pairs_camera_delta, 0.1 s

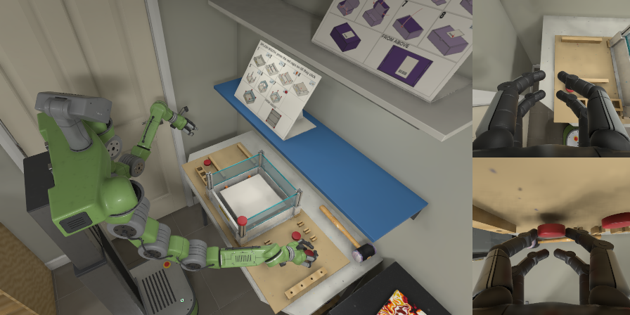R 335 425 1264, 76 17 62, -39 -65 65, 38, tips 18 -26 146, 18 28 147, -18 11 142, -18 -12 142. L -249 -161 1607, 55 32 77, 52 60 -61, 18, tips 18 17 147, 18 -17 147, -18 -17 146, -18 17 146. Base. Camera 1240, 0 -71 -70

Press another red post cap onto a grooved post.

R: position x=-6 y=-39 z=-18 rotation rx=-0.6 ry=-3.2 rz=-3.0 grip=-15 thumb thumb_x=+0 thumb_y=+13 thumb_z=-3 index index_x=+0 index_y=-19 index_z=-5 middle middle_x=+0 middle_y=-2 middle_z=+0 ring ring_x=+0 ring_y=+2 ring_z=+0 | L: position x=-1 y=+0 z=+0 grip=+1 index index_x=+0 index_y=+0 index_z=+0 middle middle_x=+0 middle_y=+0 middle_z=+0 ring ring_x=+0 ring_y=+1 ring_z=+0 | base forward=+0 left=+0 turn_left=+0.0
